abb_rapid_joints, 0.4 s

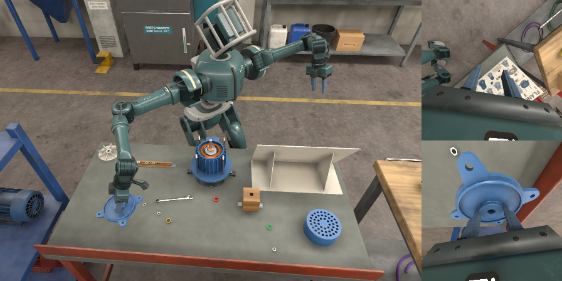R joints 83 94 -87 77 -111 85 -88, 308 -725 889, -9 -37 -93, 95 -30 3, 49. L joints 124 67 -94 114 100 -101 -43, 416 310 1087, 27 6 -96, 96 -1 27, 45. Torso joints 327. Base. Camera 1040 -762 1839, -59 41 -69, 58 82 -1
T_ROB_R: MoveAbsJ [82.8,94.1,-87.3,76.7,-110.7,84.8,-87.7], vmax, fine, tool0;
T_ROB_R: g_MoveTo 49.4;
T_ROB_L: MoveAbsJ [124.3,66.6,-94.0,113.8,99.9,-101.2,-43.1], vmax, fine, tool0;
T_ROB_L: g_MoveTo 45.0;
Set_torso [327.1];
Set_base [0.0,0.0,0.0];

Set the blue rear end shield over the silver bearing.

T_ROB_R: MoveAbsJ [85.2,87.3,-82.2,83.5,-109.0,101.1,-64.8], vmax, fine, tool0;
T_ROB_R: g_MoveTo 37.2;
T_ROB_L: MoveAbsJ [123.7,67.1,-94.3,114.5,99.4,-100.5,-43.0], vmax, fine, tool0;
Set_torso [332.8];
Set_base [0.0,-0.1,0.0];
